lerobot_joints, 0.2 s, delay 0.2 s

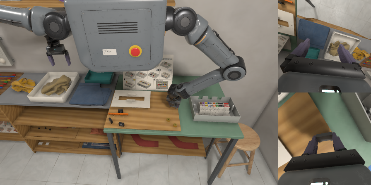R joints -14 55 -62 107 22 -53 -95, 214 -319 60, 35 -17 -92, -47 -88 -1, 49. L joints -12 102 -5 128 -69 -1 129, 310 435 378, 0 0 -100, 0 100 0, 94. Torso joints 741. Base. Camera -668 -65 926, 77 0 -64, -2 -100 -3
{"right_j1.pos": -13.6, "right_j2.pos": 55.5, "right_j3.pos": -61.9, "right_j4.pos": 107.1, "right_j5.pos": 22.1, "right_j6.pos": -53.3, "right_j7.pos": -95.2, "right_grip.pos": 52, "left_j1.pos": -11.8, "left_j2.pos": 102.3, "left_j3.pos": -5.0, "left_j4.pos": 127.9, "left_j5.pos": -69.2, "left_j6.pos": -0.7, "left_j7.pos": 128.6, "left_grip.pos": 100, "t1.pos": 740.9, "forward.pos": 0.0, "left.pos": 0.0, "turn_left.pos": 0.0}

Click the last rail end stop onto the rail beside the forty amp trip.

{"right_j1.pos": -15.2, "right_j2.pos": 45.4, "right_j3.pos": -73.6, "right_j4.pos": 91.4, "right_j5.pos": 62.3, "right_j6.pos": -26.8, "right_j7.pos": -125.8, "right_grip.pos": 42, "left_j1.pos": -11.9, "left_j2.pos": 102.3, "left_j3.pos": -5.0, "left_j4.pos": 127.9, "left_j5.pos": -69.2, "left_j6.pos": -0.7, "left_j7.pos": 128.6, "left_grip.pos": 100, "t1.pos": 741.1, "forward.pos": 0.0, "left.pos": 0.0, "turn_left.pos": 0.0}
